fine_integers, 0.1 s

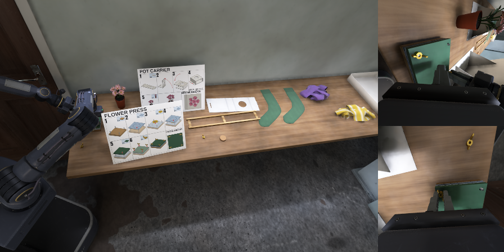R 559 -168 68, -1 -1 -100, -49 87 0, 12. L 581 -67 81, 26 -71 -66, 23 -62 75, 0. Base. Camera -75 -865 1172, 59 13 -79, 33 -94 9
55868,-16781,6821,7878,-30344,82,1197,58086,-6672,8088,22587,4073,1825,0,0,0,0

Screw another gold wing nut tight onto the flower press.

55868,-16801,6438,7864,-30345,77,0,58083,-6680,8088,22586,4072,1825,50,0,2,3
